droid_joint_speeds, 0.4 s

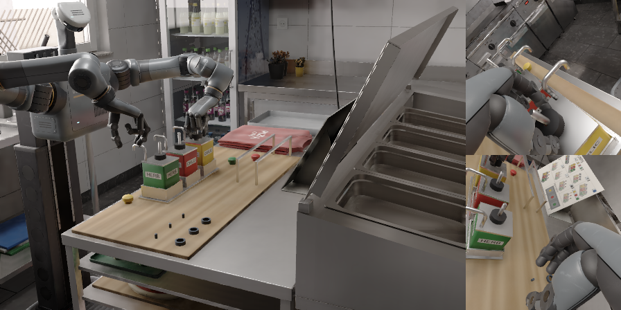R joints 81 104 -67 111 128 -63 -31, 526 -318 245, 1 0 -100, 59 81 1, 36, tips 17 21 124, 26 73 125, 6 73 125, -13 40 66. L joints 76 65 -62 103 126 -76 -57, 513 94 157, -1 1 -100, 34 94 1, 18, tips 17 -22 123, 26 -70 125, 6 -44 64, -13 -42 57. Torso joints 636. Base. Camera 1390 -1450 649, -41 86 -31, 90 43 -2

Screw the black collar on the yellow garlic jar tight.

[0.00, 0.00, 0.00, -0.01, 0.00, 0.00, 0.00, 0.62, 0.000, 0.000, 0.000, 0.000, 0.000, 0.000, 0.000, 0.000, 0.000, 0.000, 0.000, 0.000, -0.01, -0.03, 0.01, -0.03, 0.02, -0.04, -0.08, 0.97, 0.000, 0.000, 0.000, 0.000, 0.000, 0.000, 0.000, 0.000, 0.000, 0.000, 0.000, 0.000, 0.000, 0.000, 0.000, 0.000]
